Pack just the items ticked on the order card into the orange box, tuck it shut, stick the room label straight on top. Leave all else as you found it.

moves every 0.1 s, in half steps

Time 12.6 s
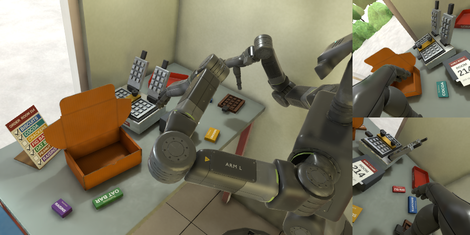C538 R567665521500600500415500553096t515488623i521606624m504606625r487607622l472604602e637676524 L513650449500600500585500447096t515512623i521394624m504394625r487393622l472396602e506621364

R502502499 L502502499
B501503499
B502510496
B505521491
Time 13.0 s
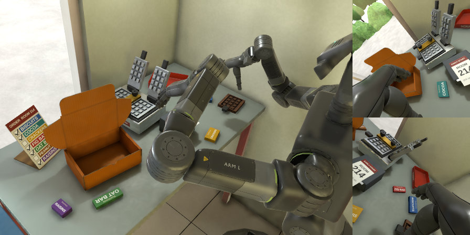C538 R567666520500600500416500553096t515488623i521606624m504606625r487607622l472604602e636677523 L512650448500600499585500447096t515512623i521394624m504394625r487393622l472396602e504621363

B508531486
B511541483
B512549480
B514556477
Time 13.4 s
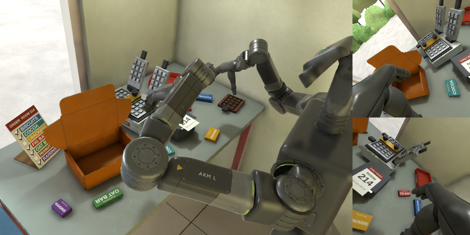C538 R559666510500600500418500558096t515488623i521606624m504606625r487607622l472604602e630677510 L501650441500600500582500442096t515512623i521394624m504394625r487393622l472396602e491621357

B516561474
R499500498 B517565472
B517566471
B518567471
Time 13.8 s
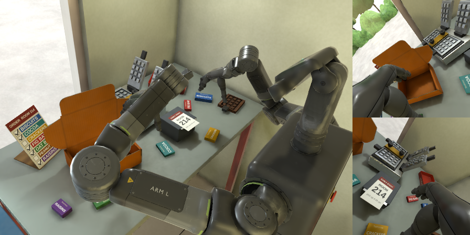C538 R548665495500600500423500564096t515488623i521606624m504606625r487607622l472604602e618676491 L484650432500600500577500436096t515512623i521394624m504394625r487393622l472396602e467621349

B518566472
B516563473
B515560475
L501500499 B513553477
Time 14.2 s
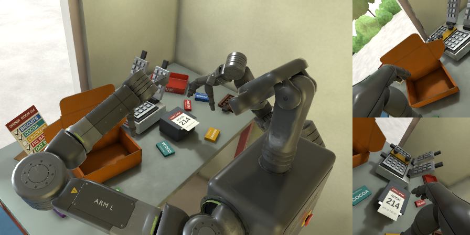C538 R535665482500600500429500570096t515488623i521606624m504606625r487607622l472604602e605676472 L466650424500600500571500430096t515512623i521394624m504394625r487393622l472396602e443621343

B511545481
B509536484
B507527488
B504516493
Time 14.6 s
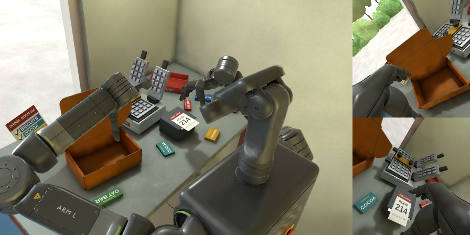C538 R528665476500600500432500573096t515488623i521606624m504606625r487607622l472604602e596676462 L457650421500600500568500427096t515512623i521394624m504394625r487393622l472396602e429621340

hold
hold
R506504505 L503502500500502500500m500501500r500501500 B500500500
R510508526500508500500t500506501i500494501m500494500r500494500l500496502e530484503 L489514489500514500500t500494501i500506501m500506500r500506500l500504502
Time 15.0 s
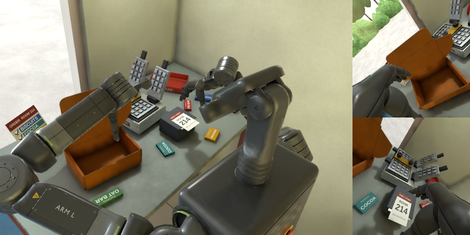C538 R528666477500600500432500573096t515488623i521605624m504606625r487607622l472604602e595676460 L457651420500600500567500426096t515512623i521394624m504394625r488394622l472396602e427621340

R517516551500516500500t500511501i500489501m500488500r500488500l500491504e561466506 L470530474500528500500t500489501i500511501m500512500r500512500l500509504
R528524582500526500500t500511501i500488501m500488500r500488500e582448508 L451548462500546500500t500489501i500512501m500512500r500512500l500508504
R538530605500534500500t500512500i500488500m500488500r500488500e569456502 L443558456500560500500t500487500i500512500m500512500r500512500
R543532619502538501500t500511500i500489500m500488500r500489500l501495503 L435564450500566500500t500488500i500512500m500512500r500512500l501505503
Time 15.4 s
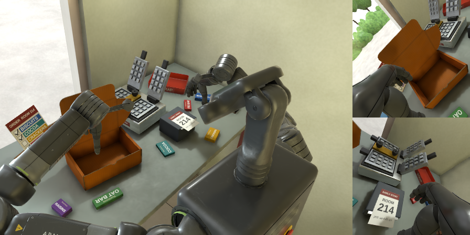C538 R534670494500600499448501585073t515502624i521590626m504591625r488591622l472596606e608668462 L446660413500600499538499408073t515497624i521410626m504409625r488409622l472404607e422629324

R542534623502538501500t500511501i500496500m500497500r500494500l501494503 L433566446500568500500t500488500i500511500m500512500r500511500l501510503
R542536623502538501500t500502500m500499500r500499500l501492503 L433568446500568500500t500490500i500504500m500503500r500506500l500510502
R542536623500538500500t500502500i500499500m500499500r500498500 L432566448503570500500t500499500i500501500m500501500r500501500l500503501
R542536623503538500500t501515498i500490499m500494499 L433566449502570501500t500496500i500503500m500502500r500502500l499500499
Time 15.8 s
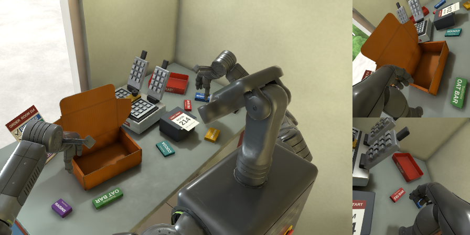C538 R543677519500600499472501596063t515509625i521586626m504587625r488587622l473587610e610667461 L433673402500600500492500400057t515488624i521417626m504416625r488416622l473416611e422639304

R542534623503540500500t500500499i500499500m500498500r500498500 L433566449502568501500t501484498i500510499m500507499l499500499
R542534623503540500500t500505500i500497500m500497500r500499500 L435566450500568500500t500499500i500501500m500501500l499499499
R540534622503538500500t499492500i500503500m500500501 L440564454500562500500i500498500m500501500l499499499
R540534619501536498500i500501500 L457560467502546501500m500498500l499497498
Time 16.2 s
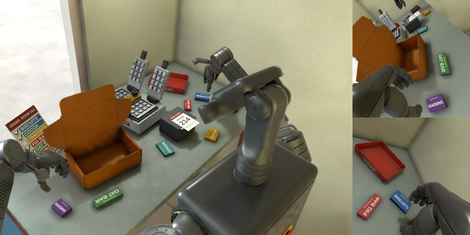C538 R551684544500600499498501600056t515512624i521583625m504584625r488585622l473587610e601666464 L420686393501600500450500413050t515485624i521419625m504419625r488418622l473419611e423645299

R537534612503534500500 L475552481500528503500l499498498e501512506
R527538579503526500500t500498500 L490532490499514502500
R514540544503516500500 L498512496
R504528518
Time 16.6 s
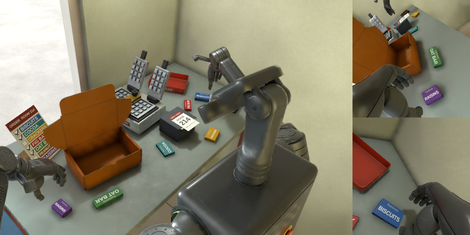C538 R556691559500600499514501599060t515509624i521584625m504584626r488585622l473587610e591662467 L418691391500600500442500418053t515487624i521419625m504418625r488419622l472417609e423647300

hold
hold
hold
hold
hold
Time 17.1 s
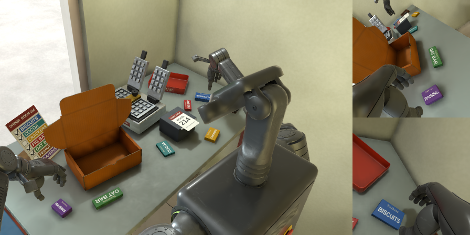C538 R556692559500600500515500599060t515509624i521584625m504584626r488585622l473587610e590662467 L418691391500600500442500418053t515487624i521419625m504418625r488419622l472417609e423647300

R489526501i500501500m500501500r500501500l500501500
R478554503
R472580504500502500500
R479582504500502500500l500501500
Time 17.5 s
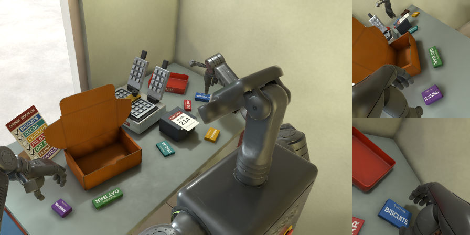C538 R552701560500600500515500599061t515509624i521585625m504585626r488586622l473588610e586664467 L418691391500600500442500418053t515487624i521419625m504418625r488419622l472417609e423647300

R489576501l500499500
R496560499l500499500
R501536498
Rl500499500
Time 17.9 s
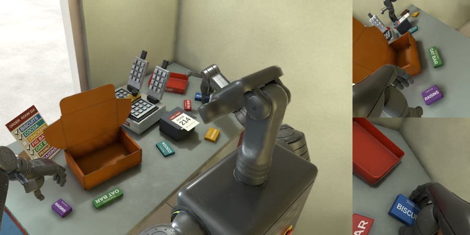C538 R551713560500600500515500599061t515509624i521585625m504585626r488586622l473584610e583668465 L418691391500600500442500418053t515487624i521419625m504418625r488419622l472417609e423647300

Rl499504499
hold
hold
Rt500506500i500495500m500495500r500495500l499501499
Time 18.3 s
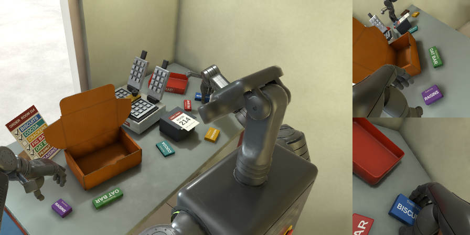C538 R551713560500600500515500599061t515509624i521585625m504585625r488586622l473586610e583668465 L418691391500600500442500418053t515487624i521419625m504418625r488419622l472417609e423647300

Rl500500499
Rm500495500r500495500l500500499
Rt500504500i500495500m500495500r500495500l499502499
Rt500504500i500495500m500495500r500495500l499503498
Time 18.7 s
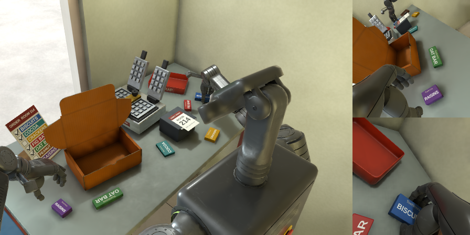C538 R551713560500600500515500599051t515514624i521581626m504581625r488581622l474583611e583668465 L418691391500600500442500418053t515487624i521419625m504418625r488419622l472417609e423647300

Ri500495500m500495500r500495500l499504498
Rt500499500i500495500m500495500r500495500l499508498
Ri500495500m500499500r500495500
Rt500504500i500498500r500499500
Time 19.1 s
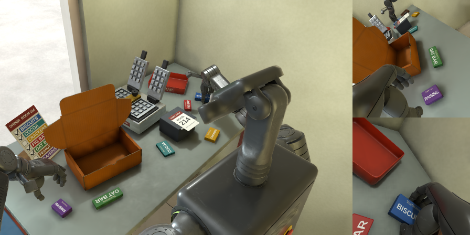C538 R551713560500600500515500599047t515514624i521576626m504576625r488575622l473588610e583668465 L418691391500600500442500418053t515487624i521419625m504418625r488419622l472417609e423647300

Rt500511499i500498499m500500499r500499500
Rt501515498i500494499m500497499r500498499
hold
R500486500i500492499m500496499r500496499
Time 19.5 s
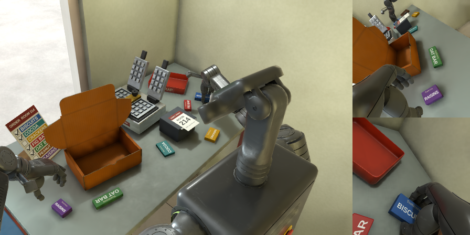C538 R551713560500600500515500599044t516517624i521576625m504576625r487575622l472590609e583668465 L418691391500600500442500418053t515487624i521419625m504418625r488419622l472417609e423647300

R500460500i500491499
R500420497t499512499i500492499r500497500
R497392490500496500500m500497500
R485386471500486500500
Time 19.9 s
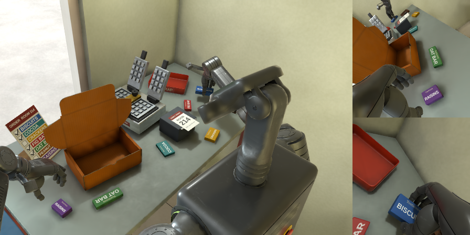C538 R550699560500600500515500599043t515517624i521575625m504575625r487574622l472590609e585664467 L418691391500600500442500418053t515487624i521419625m504418625r488419622l472417609e423647300

R464404439500472500500
R445436410500458500500
R434472392498448499500
R431494384497444500500e543532483
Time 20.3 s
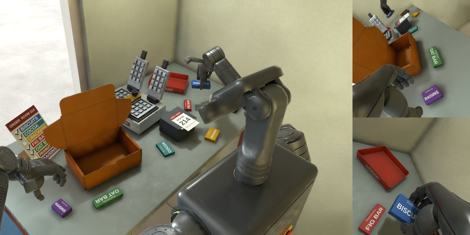C538 R541685544500600501489499599043t515517625i521575625m504575625r487574622l472590609e592667465 L418691391500600500442500418053t515487624i521419625m504418625r488419622l472417609e423647300

R429502380497442500500e536528482
R429502380499442502500e527524485
R427502381499444502500
R427504378497444500500
